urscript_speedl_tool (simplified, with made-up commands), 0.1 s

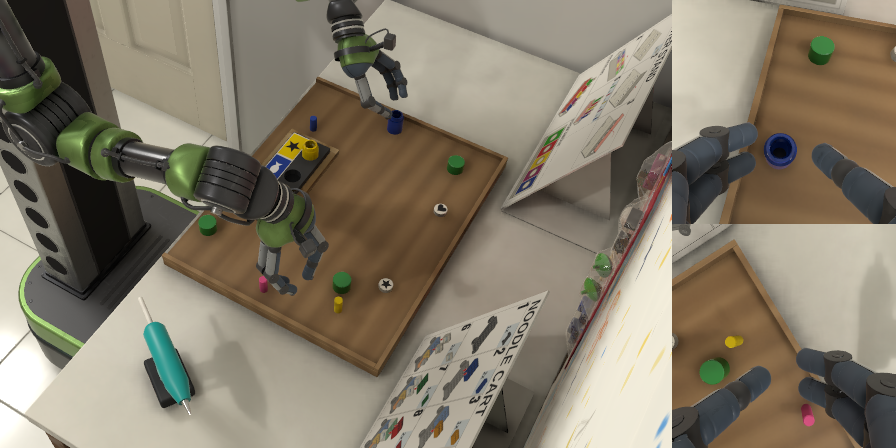R -25 1066 705, 15 97 -21, -83 0 -55, 18, tips 0 -18 146, 12 17 147, -12 17 147. L 140 1111 1133, 59 77 -26, -41 0 -91, 39, tips 0 29 146, 12 -27 147, -12 -27 147. Base. Camera 1201, 3 80 60, 100 -3 0

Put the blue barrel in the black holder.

right: speedl(in_tool([0.000, 0.000, 0.000, 0.00, 0.00, 0.00]), a=5)
right: rq_move(218)
right: set_thumb([0.000, 0.000, 0.000])
right: set_index([0.000, 0.000, 0.000])
right: set_middle([0.000, 0.000, 0.000])
left: speedl(in_tool([-0.050, -0.002, 0.106, 0.00, 0.00, 0.00]), a=5)
left: rq_move(177)
left: set_thumb([0.000, 0.000, 0.000])
left: set_index([0.000, 0.000, 0.000])
left: set_middle([0.000, 0.000, 0.000])
set_base([0.000, 0.000, 0.00])
